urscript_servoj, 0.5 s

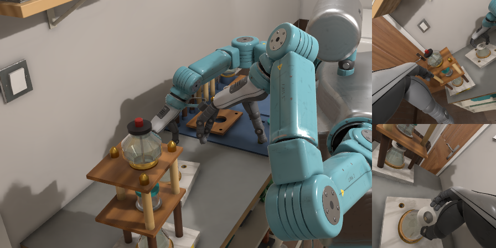R joints 97 34 -88 95 71 -56 28, 580 -75 134, 0 0 -100, 78 63 0, 53, tips 15 13 124, 24 80 125, 7 81 125. L joints 123 64 -48 130 104 -116 68, 341 269 401, 0 0 -100, -100 0 0, 96, tips 15 12 123, 21 -106 124, 4 -106 125. Torso joints 249. Base. Camera 280 1045 878, 17 -85 -50, -98 -17 -6
servoj([1.6866, 0.5873, -1.5415, 1.6599, 1.2415, -0.9807, 0.4802]) # right
rq_move(114) # right
set_thumb([0.015, 0.013, 0.124]) # right
set_index([0.024, 0.080, 0.125]) # right
set_middle([0.007, 0.081, 0.125]) # right
servoj([2.1402, 1.1167, -0.8441, 2.2752, 1.8233, -2.0185, 1.1788]) # left
rq_move(0) # left
set_thumb([0.015, 0.012, 0.123]) # left
set_index([0.021, -0.106, 0.124]) # left
set_middle([0.004, -0.106, 0.125]) # left
set_torso([0.249])
set_base([0.000, 0.000, 0.0000])

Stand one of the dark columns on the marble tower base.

servoj([1.7550, 0.8048, -1.4850, 1.6797, 1.4157, -1.0326, 0.2837]) # right
rq_move(156) # right
set_thumb([0.015, 0.020, 0.124]) # right
set_index([0.024, 0.072, 0.125]) # right
set_middle([0.007, 0.072, 0.125]) # right
servoj([2.1431, 1.1151, -0.8433, 2.2728, 1.8247, -2.0208, 1.1788]) # left
set_torso([0.248])
